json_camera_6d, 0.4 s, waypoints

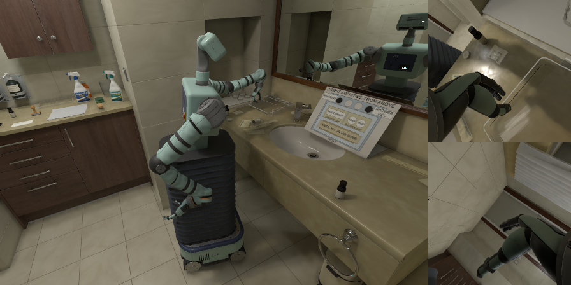R -223 347 1111, -80 10 59, -41 62 -66, 81, tips 13 -10 103, 18 89 104, 3 90 105. L 354 -339 1730, 48 65 59, 78 -63 6, 18, tips 13 -24 104, 18 -54 105, 4 -55 106. Base. Camera 1028, -6 -86 -50
{"right": {"position": [-0.223, 0.347, 1.111], "rotation": [0.438, 0.776, 0.455, -0.414, 0.623, -0.664], "gripper": 0.081, "thumb": [0.013, -0.010, 0.103], "index": [0.018, 0.089, 0.104], "middle": [0.003, 0.090, 0.105]}, "left": {"position": [0.354, -0.339, 1.730], "rotation": [-0.410, -0.433, 0.803, 0.775, -0.629, 0.056], "gripper": 0.018, "thumb": [0.013, -0.024, 0.104], "index": [0.018, -0.054, 0.105], "middle": [0.004, -0.055, 0.106]}, "base": [0.000, 0.000, 0.000]}

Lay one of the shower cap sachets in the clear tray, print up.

{"right": {"position": [-0.226, 0.307, 1.087], "rotation": [0.440, 0.776, 0.452, -0.413, 0.621, -0.666], "gripper": 0.081, "thumb": [0.013, -0.010, 0.103], "index": [0.018, 0.089, 0.104], "middle": [0.003, 0.090, 0.105]}, "left": {"position": [0.351, -0.380, 1.706], "rotation": [-0.410, -0.431, 0.804, 0.771, -0.634, 0.053], "gripper": 0.018, "thumb": [0.013, -0.024, 0.104], "index": [0.018, -0.054, 0.105], "middle": [0.004, -0.055, 0.106]}, "base": [0.000, 0.000, 0.000]}
